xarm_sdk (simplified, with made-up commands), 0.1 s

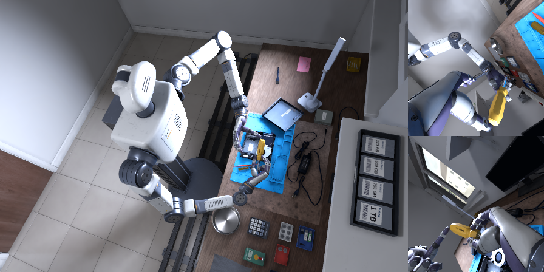R 478 71 972, -26 96 6, 97 26 2, 18, tips 17 29 124, 24 61 125, 6 65 124, -10 43 56, -22 42 51. L 421 115 1029, 82 -56 -10, 57 82 10, 96, tips 15 12 123, 21 -106 124, 4 -106 125, -13 -107 122, -28 -104 102. Base. Camera 551 -374 2179, -28 37 -89, 94 30 -18
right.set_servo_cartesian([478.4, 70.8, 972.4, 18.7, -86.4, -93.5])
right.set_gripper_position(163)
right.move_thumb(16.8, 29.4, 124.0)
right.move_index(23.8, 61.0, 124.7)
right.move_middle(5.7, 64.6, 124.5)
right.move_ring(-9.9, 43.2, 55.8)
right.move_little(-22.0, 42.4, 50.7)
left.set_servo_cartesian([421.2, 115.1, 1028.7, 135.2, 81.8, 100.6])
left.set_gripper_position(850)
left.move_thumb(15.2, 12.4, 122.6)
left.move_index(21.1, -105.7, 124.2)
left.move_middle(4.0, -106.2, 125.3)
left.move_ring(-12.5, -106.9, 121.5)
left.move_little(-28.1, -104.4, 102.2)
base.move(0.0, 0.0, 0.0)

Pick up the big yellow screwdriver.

right.set_servo_cartesian([478.5, 70.5, 986.6, 8.6, -78.5, -83.5])
right.set_gripper_position(31)
right.move_thumb(17.0, 55.4, 114.0)
right.move_index(21.4, 51.0, 120.3)
right.move_middle(5.7, 50.5, 118.4)
right.move_ring(-10.2, 42.6, 55.7)
right.move_little(-21.7, 42.3, 50.8)
left.set_servo_cartesian([421.1, 115.2, 1028.8, 135.1, 81.8, 100.5])
left.move_thumb(15.1, 12.4, 122.5)
base.move(0.0, -0.1, 0.0)
